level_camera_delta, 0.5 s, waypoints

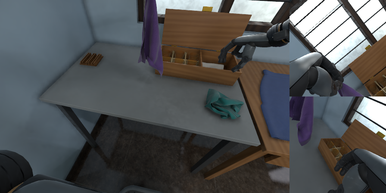R 328 291 426, -18 98 -3, -37 -4 93, 45, tips 17 16 123, 26 78 124, 6 78 125, -13 40 67. L 22 64 490, 11 89 43, -25 45 -86, 0, tips 17 -46 121, 24 -55 124, 6 -48 121, -14 -43 57. Base. Head 12 49. Camera 509, 0 75 66, 100 0 0

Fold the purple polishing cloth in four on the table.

R434489511492526524496t500502500i500498500m500498500r500501500 L491500510503478500500t503481491i499514494m500505497r500500500 B500500500 E500499
